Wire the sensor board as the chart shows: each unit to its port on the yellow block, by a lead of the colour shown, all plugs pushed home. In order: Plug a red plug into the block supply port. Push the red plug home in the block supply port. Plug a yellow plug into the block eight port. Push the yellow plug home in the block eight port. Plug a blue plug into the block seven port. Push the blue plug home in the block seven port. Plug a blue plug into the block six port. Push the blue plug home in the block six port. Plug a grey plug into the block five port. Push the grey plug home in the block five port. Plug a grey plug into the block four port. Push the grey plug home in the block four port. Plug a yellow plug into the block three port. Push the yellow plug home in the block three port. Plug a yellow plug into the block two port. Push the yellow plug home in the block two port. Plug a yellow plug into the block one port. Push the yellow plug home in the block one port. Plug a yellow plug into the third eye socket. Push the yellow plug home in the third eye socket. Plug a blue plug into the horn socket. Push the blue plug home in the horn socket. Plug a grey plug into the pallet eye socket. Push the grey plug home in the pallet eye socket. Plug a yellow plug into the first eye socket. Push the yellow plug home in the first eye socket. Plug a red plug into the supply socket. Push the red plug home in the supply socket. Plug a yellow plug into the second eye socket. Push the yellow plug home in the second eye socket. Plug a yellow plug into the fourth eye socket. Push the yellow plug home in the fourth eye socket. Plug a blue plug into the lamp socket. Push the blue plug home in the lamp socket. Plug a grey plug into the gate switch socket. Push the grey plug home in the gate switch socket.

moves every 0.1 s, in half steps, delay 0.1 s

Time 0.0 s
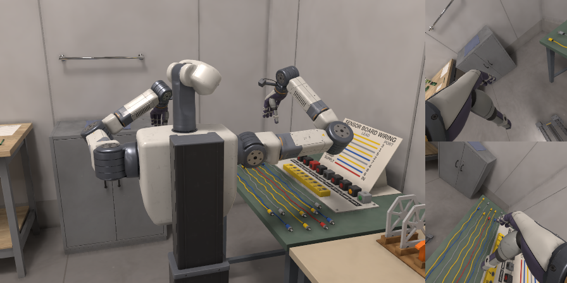C517 R562594641500600500474500596096t515488623i521606624m504606625r487607622l472604602e609596567 L441611654500600500526500404096t515512623i521394624m504394625r487393622l472396602e386600589

hold
B501500504
B505500513
B510500525
B515500538
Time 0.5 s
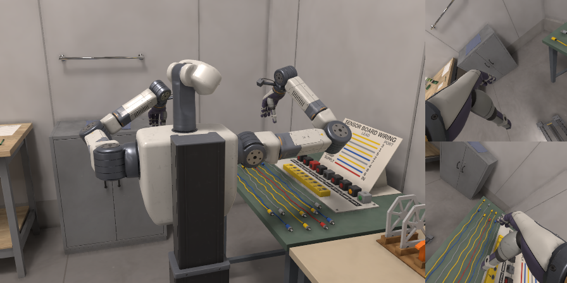C517 R558594644500600500471500596096t515488623i521606624m504606625r487607622l472604602e608596570 L438611654500600500529500404096t515512623i521394624m504394625r487393622l472396602e384600588

B520499549
B523498558
B527497566
B529496571
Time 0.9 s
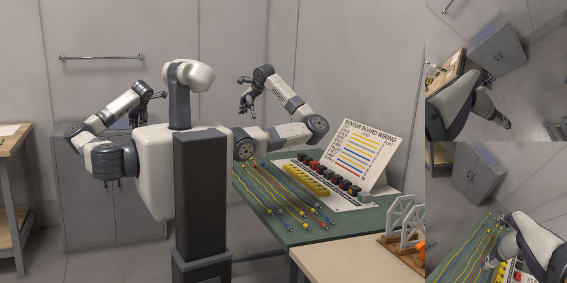C517 R534594664500600500456500590096t515488623i521606624m504606625r487607622l472604602e596595595 L413611655500600500544500410096t515512623i521394624m504394625r487393622l472396602e372600582

B530494574
B529492576
B528490574
B526489570
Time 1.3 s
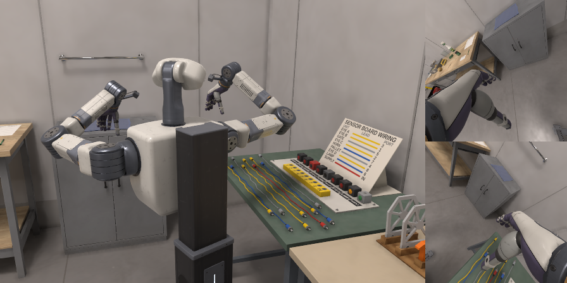C517 R490594689500600500435501576096t515488623i521606624m504606625r487607622l472604602e565595642 L376611649500600500565500424096t515512623i521394624m504394625r487393622l472396602e354600566

B524489564
B521489558
B516490547
B512493536
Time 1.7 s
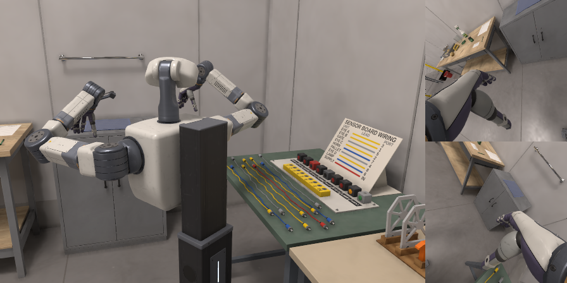C517 R463594699501600500424501565096t515488623i521606624m504606625r487607622l472604602e547595662 L356611642500600500576500435096t515512623i521394624m504394625r487393622l472396602e348600557

B508495525
B503497512
hold
hold
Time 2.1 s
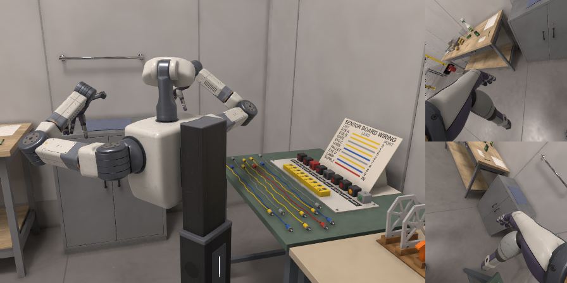C517 R452594701500600500420500560096t515488623i521606624m504606625r487607622l472604602e536595672 L349611637500600500580500440096t515512623i521394624m504394625r487393622l472396602e346600552

hold
hold
hold
hold
